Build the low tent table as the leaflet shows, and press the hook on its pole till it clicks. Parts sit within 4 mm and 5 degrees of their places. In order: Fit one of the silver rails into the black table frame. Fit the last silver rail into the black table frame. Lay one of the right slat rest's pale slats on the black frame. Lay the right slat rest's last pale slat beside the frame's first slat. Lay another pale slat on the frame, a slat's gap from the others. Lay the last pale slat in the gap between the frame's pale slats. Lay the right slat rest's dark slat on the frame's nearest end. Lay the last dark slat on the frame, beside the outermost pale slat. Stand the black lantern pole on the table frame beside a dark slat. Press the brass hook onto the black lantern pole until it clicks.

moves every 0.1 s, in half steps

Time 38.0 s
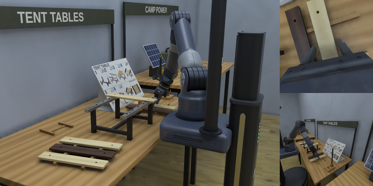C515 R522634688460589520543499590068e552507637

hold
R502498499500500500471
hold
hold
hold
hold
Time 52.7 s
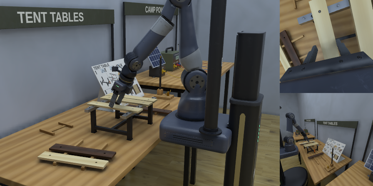C515 R469600583460590518544501590061e543480572

R483466418502496499500
R470484408502494499500
R466496406
R464506405500496500500
R462512407500494500507
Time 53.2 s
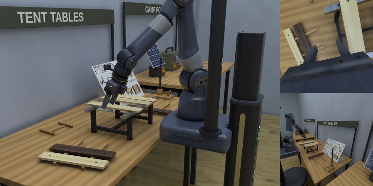C515 R462595560460590518541500591061e539481565

R463518408500494500500
R463524408498494501500
R463530411498494501500
R462534414500494500500
R461538415500494500500
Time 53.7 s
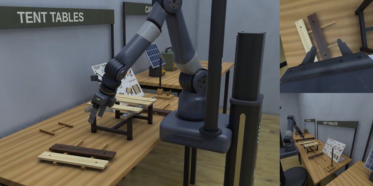C515 R452602535459590516536500593068e525488551

R460544418
R461552422498496501500
R463556428500494500500
R467554445
R473550463498496501500
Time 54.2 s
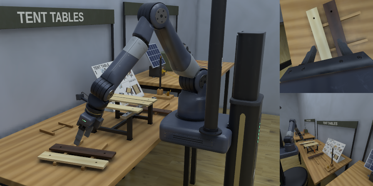C515 R441615513459590515532499595068e511502536

R483530483
R495510496
hold
hold
hold
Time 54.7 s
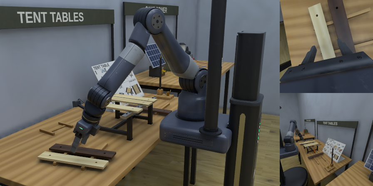C515 R438621510458590514531500595068e508505534

hold
hold
R501496502
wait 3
R492526496498498501500
R483552490500496503500
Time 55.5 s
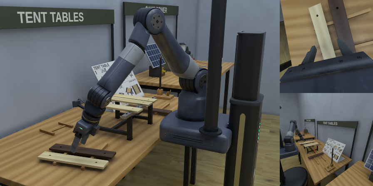C515 R437623509458590513530501595068e507506533

R479556495
R482542503
R489524505
R497510502
R498502501
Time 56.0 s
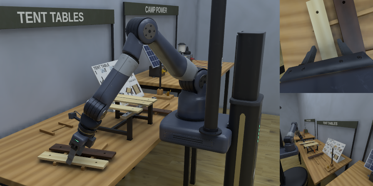C515 R433633509457589513529500596068e501514530

hold
hold
R503498500498500501471
hold
hold
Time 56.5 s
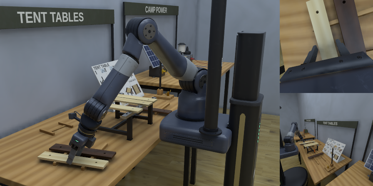C515 R433633509457589512529501596059e501514531

hold
hold
hold
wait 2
R506466508
R510432517
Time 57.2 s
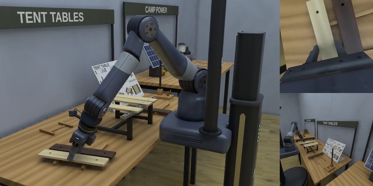C515 R434628510456589512529501596051e502512531

R522416541502502499500
R535418561502504499500
R542422576500506500500
R546430580500506500500
R547438585502504499500
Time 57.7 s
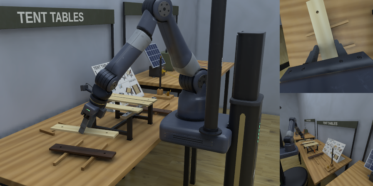C515 R444608528457589514533501594051e516494545

R549442588502506499500
R552448589
R553452590500506500500
R552456593500506500500
R552460593502506499500
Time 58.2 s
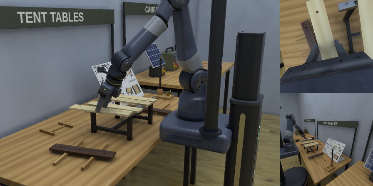C515 R456596550458589516537501593051e535482561

R554466595502506499500
R553470597499506498500
R555476601
R556482598502504499500
R557492599502506499500
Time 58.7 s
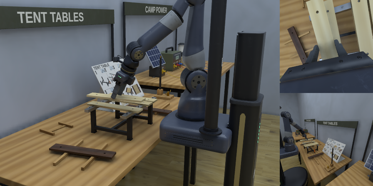C515 R472589579460590518541500591051e555478571

R555502596502506499500
R543520580500504500500
R535532561500504500500
R517524534
R507508513
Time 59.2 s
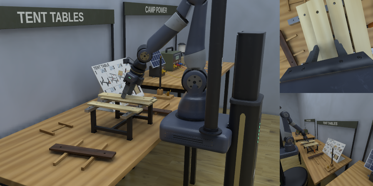C515 R481594595460590519544500590051e559478572

hold
hold
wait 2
R498500501
R497502500
hold
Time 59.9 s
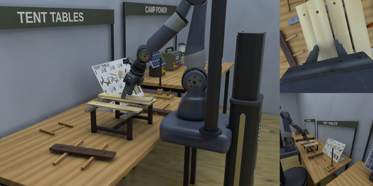C515 R481594595460590519544500590051e558478572

hold
hold
R479516515501500502500
R458532528502502503500
R466530522
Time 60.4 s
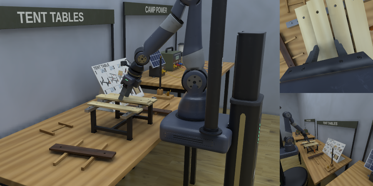C515 R476598598460589520544500590051e550479574

R487518507
R498512501
R501514502
hold
R502502499
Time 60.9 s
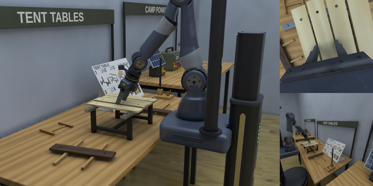C515 R475602599459589521545500589051e544480576

hold
hold
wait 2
R502498503
hold
hold
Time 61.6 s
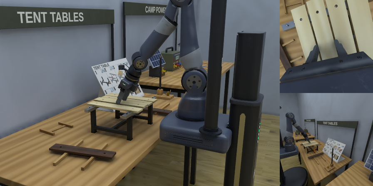C515 R475602599459589521545500589051e544480576

hold
R503500500500500500510
hold
R501498502
hold
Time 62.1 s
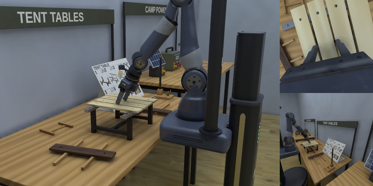C515 R475602599459589521545500589061e544480576

hold
hold
R515472504
R533444511
R550438535
R559446561497498500500
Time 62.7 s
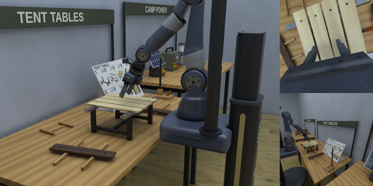C515 R481593603459589521545500589061e558478572

R559462578
R560476587
R561494591
R561506594499500498507
R558520594
